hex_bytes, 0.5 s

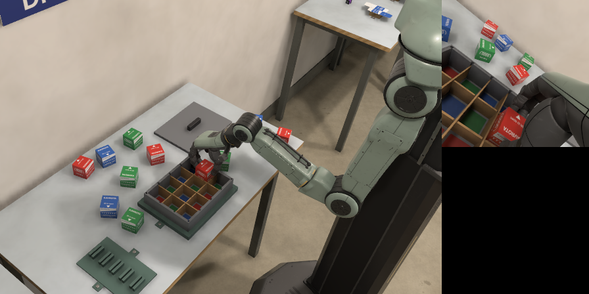R 50 1108 1074, 2 100 0, -81 1 59, 45, tips 20 23 149, 31 87 150, 8 87 150, -13 52 67. Base. Camera 1189, 6 69 73, 100 -9 0

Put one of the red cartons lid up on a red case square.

8028048C27C77FF80096C80176F80C80585280B80485380F800800800800800800
